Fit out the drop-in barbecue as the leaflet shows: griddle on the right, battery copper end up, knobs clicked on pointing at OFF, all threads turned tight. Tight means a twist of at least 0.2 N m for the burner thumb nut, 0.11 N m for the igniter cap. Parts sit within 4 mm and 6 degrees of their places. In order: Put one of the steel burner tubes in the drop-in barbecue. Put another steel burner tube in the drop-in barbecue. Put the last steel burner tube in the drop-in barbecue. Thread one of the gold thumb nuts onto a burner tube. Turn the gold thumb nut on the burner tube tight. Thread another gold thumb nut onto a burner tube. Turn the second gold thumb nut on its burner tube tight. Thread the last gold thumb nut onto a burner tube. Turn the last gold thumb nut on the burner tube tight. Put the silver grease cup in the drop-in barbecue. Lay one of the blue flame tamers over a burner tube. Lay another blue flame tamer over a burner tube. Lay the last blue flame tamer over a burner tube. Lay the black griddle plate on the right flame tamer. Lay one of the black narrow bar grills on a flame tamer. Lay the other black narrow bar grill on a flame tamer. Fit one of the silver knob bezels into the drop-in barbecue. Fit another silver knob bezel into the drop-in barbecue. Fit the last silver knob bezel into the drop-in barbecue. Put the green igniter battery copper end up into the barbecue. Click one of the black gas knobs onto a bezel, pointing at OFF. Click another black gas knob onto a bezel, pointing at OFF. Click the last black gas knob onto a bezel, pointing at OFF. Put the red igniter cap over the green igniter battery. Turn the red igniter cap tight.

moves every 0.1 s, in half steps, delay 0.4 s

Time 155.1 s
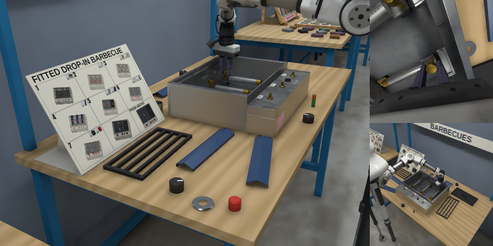C525 R544622634500600501428500570023e542528550

R502500500500588500500
R502500500500610500500
R502500500500614500500
R502500500500614500500
R502500500500614500500
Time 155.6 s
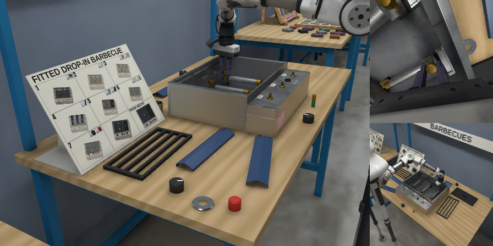C525 R544622634500600501445500583023e542530550

R502500500500616500500
R502500500500616500500
R502500500500616500500
R502500500500614500500
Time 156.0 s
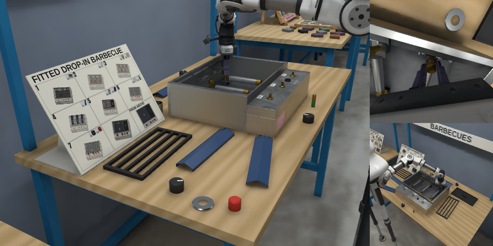C525 R544622634500600500523500597023e541533549

R502500500500614500500
R502500500500616500500
R502500500500616500500
R502500500500614500500
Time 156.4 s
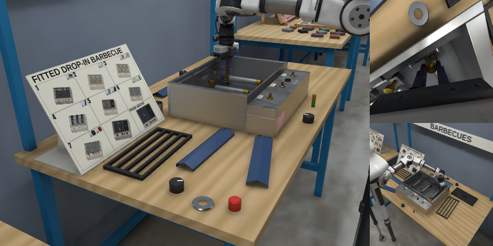C525 R544622634500600500587500549023e540536548

R502500500500614500500
R502498500500616500500
R502498500500616500500
R502498500500614500500
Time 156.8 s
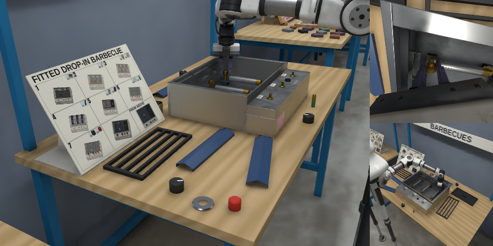C525 R544622634500600500595500469023e540538548

R502498500500614500500
R502498500500614500500
R502498500500616500500
R502498500500616500500
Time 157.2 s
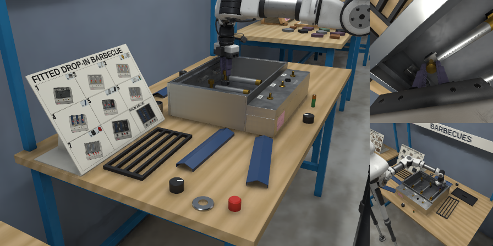C525 R544622634500600500542500409023e539540547

R502498500500616500500
R502498500500614500500
R502498500500614500500
R502498500500608500500
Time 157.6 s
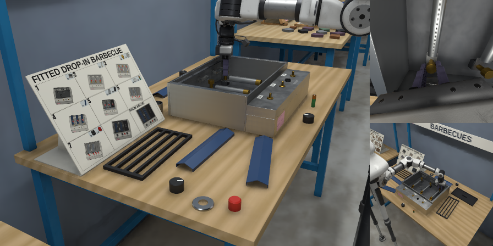C525 R544622634500600500462500408023e539541547

R502498500500570500500
R502498500500528500500
hold
hold
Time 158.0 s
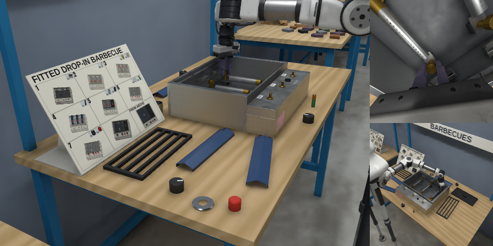C525 R544622634500600500406500465023e539542546

R502498500500500500510
R502498500500500500508
hold
hold
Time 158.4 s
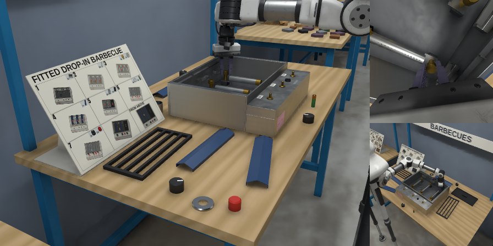C525 R544622634500600500401500485023e539542546

R498500498500492500500
R498500498500454500500
R500500500500412500500
R500500500500392500500
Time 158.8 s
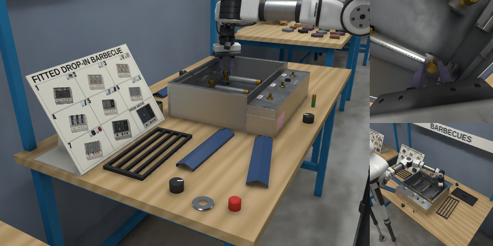C525 R544621635500600500401500485031e539542546

R500500500500388500500
R500500500500386500500
R500500500500386500500
R500500500500386500500
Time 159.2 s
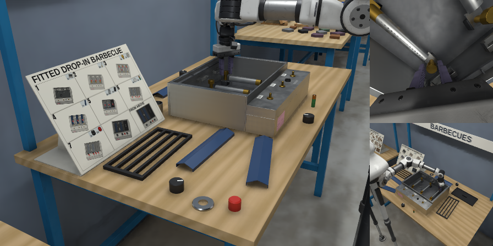C525 R544621634500600500422500438031e539541546

R500500500500386500500
R500500500502386500500
R500500500502388500500
R500500500500388500500e502488502
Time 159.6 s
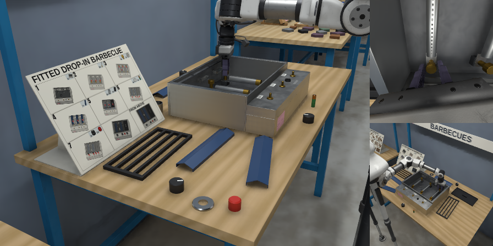C525 R544622634500600500482500402031e539541547

R500500500500386500500
R500500502500386500500
R500500500500386500500
R500500500500386500500
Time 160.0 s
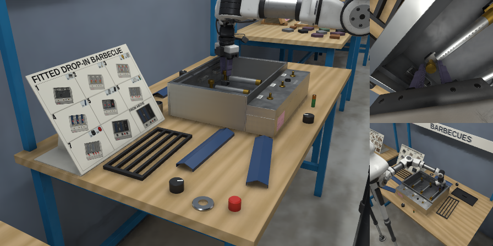C525 R544622634500600500568500427031e539539547

R500500500502386500500
R500500500502388500500
R500500500500388500500e504484504
R500500500500386500500
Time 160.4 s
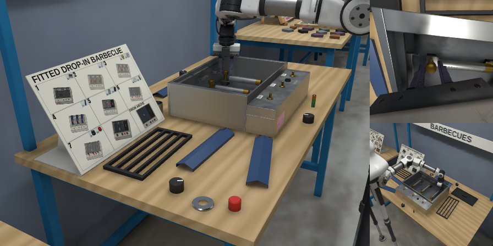C525 R544622634500600500600500490031e540537548

R500498500500386500500
R500498500500386500500
R500500500500388500500
R500500500500388500500
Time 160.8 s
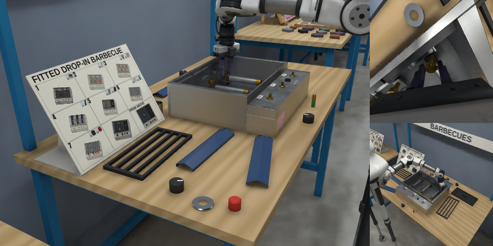C525 R544622634500600500567500574031e540534549

R500500500500386500500
R500500500500386500500
R500500500500394500500
R500500500500432500500
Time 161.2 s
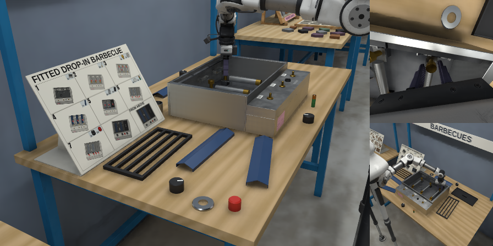C525 R544622634500600500492500600031e541531549

hold
R500500500500496500500
R500500500500500500469
hold
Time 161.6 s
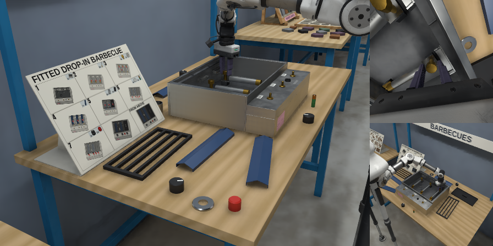C525 R544621634500600500430500571031e542529550

hold
hold
hold
hold
R502500500500508500500
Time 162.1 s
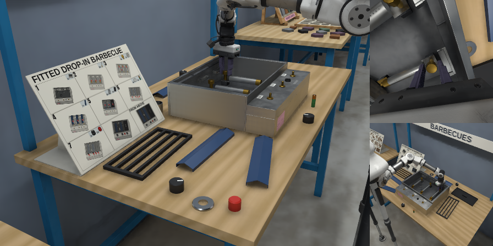C525 R544622634500600500428500570025e542529550

R502500500500546500500
R502500500500588500500
R502500500500610500500
R502500500500614500500
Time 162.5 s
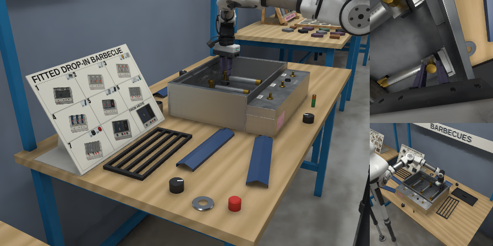C525 R544622634500600500430499571023e542529550

R502500500500614500500
R502500500500614500500
R502500500498614500500
R502500500498614500500
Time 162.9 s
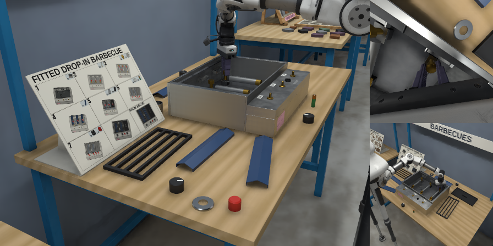C525 R544622634500600501493499600023e541532549

R502500500500614500500
R502500500500616500500
R502500500500616500500
R502500500500614500500
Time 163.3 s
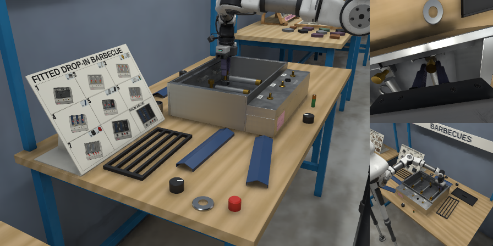C525 R544622634500600500568500573023e540534548

R502500500500614500500
R502500500500614500500
R502500500500614500500
R502500500500614500500
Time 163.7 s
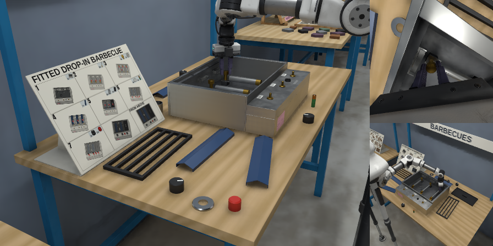C525 R544622634500600500600500500023e540537548

R502500500500616500500
R502500500500616500500
R502498500500614500500
R502498500500614500500
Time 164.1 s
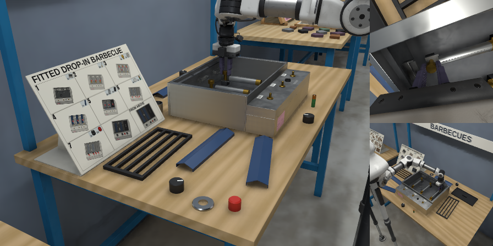C525 R544622634500600500568500426023e539539547

R502498500500616500500
R500498500500616500500
R500500500500616500500
R500500500500616500500
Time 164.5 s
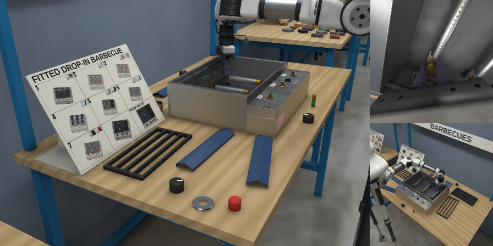C525 R544622634500600500503500400023e539540547

R500500500500618500500
R500500500500610500500
R500500500500570500500
R502500500500528500500
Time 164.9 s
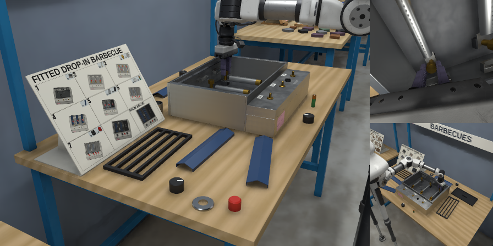C525 R544622634500600500422500438024e539542546

hold
hold
R502500502500502500510
hold
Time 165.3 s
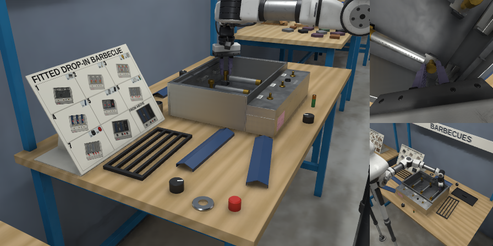C525 R544621634500600500401500484024e539542546

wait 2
R500500500
hold
R498496498
R500474500
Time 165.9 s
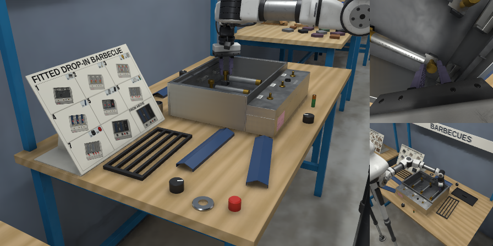C525 R544621635500600500401500485033e539542547

R498444500
R494418494502494500500
R482408484502482500505
R453434463502454500500
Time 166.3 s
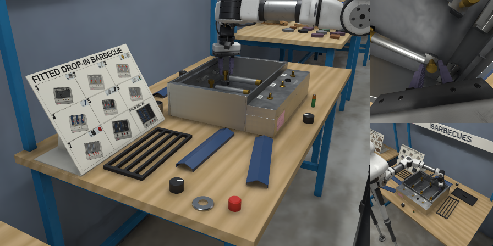C525 R544620634500600500401500485033e539541546

R424468442502428500510
R410490428502414500500
R408492426502410502512
R410492426502410502500
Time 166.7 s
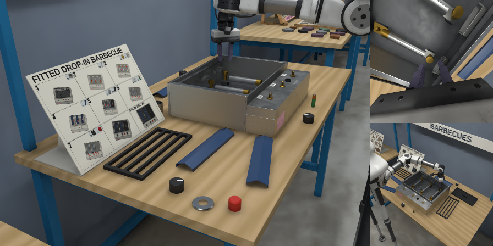C525 R539603631499600501405500470033e537532540

R410492426502412502504
R408496426500412502500
R408498426500412502505
R410498426500410504500e497484458
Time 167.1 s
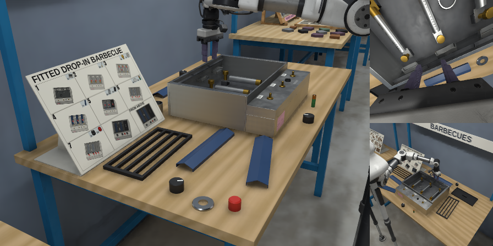C525 R521601615497600502442500419048e532529525

R410498426500410504505e499484464
R408500426498412504500
R410502424498412502504
R412508426498412502500
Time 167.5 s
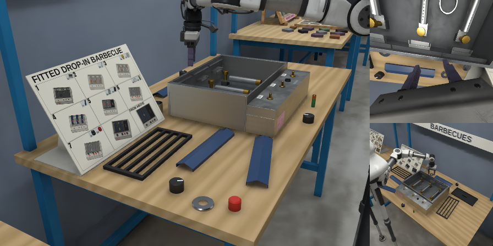C525 R502600600495600500503501400057e531526514

R416518430498418502500
R430540442498432502500
R449562455498448502500
R471572475498468502500
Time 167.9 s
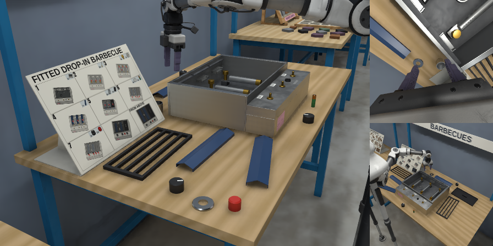C525 R483601584494600496563500422066e531526510

R488564488498486502503
R498538498
hold
hold
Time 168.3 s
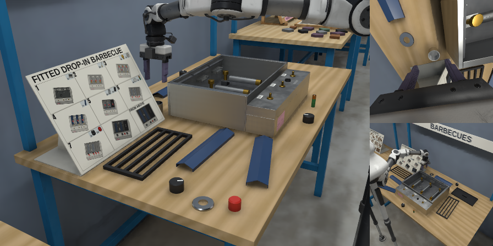C525 R471612574496600493588500453066e530534511

hold
hold
R500522496
R498546492
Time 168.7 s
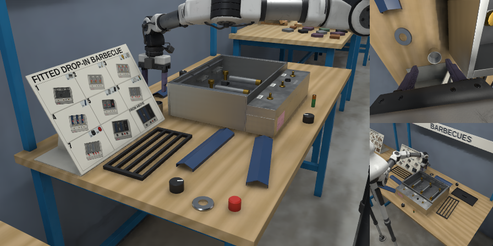C525 R471617574496600492589500454069e530536511

R498566492502500498500
R500568496
R500558496
R500540498
R500520500
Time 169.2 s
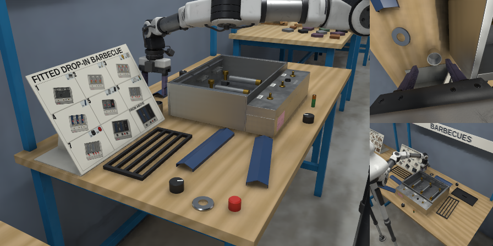C525 R470623573496600492589500454069e529541511

hold
R500500500
R500500500500500500460
R500500500500500500460
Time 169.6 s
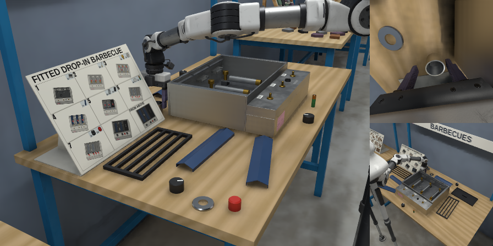C525 R470634573496600493589500454069e530546513

R500500500500500500460
hold
R500498500500500500460
R500500500500500500460
R500500500500500500490
R500500500500500500490
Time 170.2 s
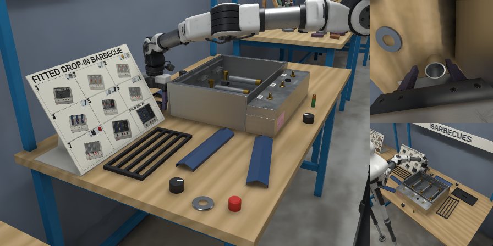C525 R471634573496600493589500454066e530546513

R500500500500500500490
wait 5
R500470500
R500436500
R498406498
R500392500
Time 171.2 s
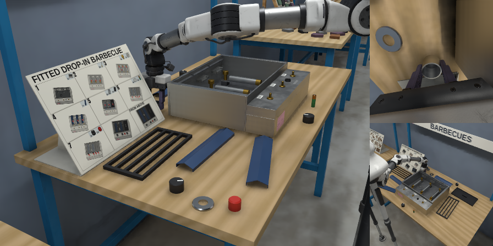C525 R471634573496600493589500454043e530546513

R498386500
R500388498
R500402500
R500422500
